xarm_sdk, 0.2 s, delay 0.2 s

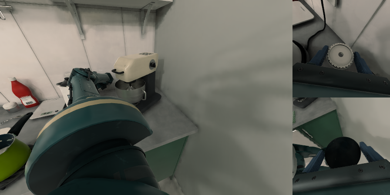R 319 -239 169, 29 73 -61, 93 -37 0, 100. L 43 930 76, -46 67 -58, 83 56 -1, 72. Base. Head 62 33. Camera 71 79 460, 39 74 -54, 88 -47 0
right.set_servo_cartesian([319.0, -239.0, 168.6, -179.7, -52.1, 68.1])
right.set_gripper_position(770)
left.set_servo_cartesian([43.2, 930.2, 75.9, -179.0, -54.5, 123.4])
left.set_gripper_position(553)
base.move(0.0, 0.0, 0.0)
head.move(62.1, 33.0)

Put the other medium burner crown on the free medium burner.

right.set_servo_cartesian([318.9, -239.2, 168.7, -179.7, -52.2, 68.1])
right.set_gripper_position(695)
left.set_servo_cartesian([41.6, 928.0, 155.2, -178.9, -54.5, 123.8])
left.set_gripper_position(480)
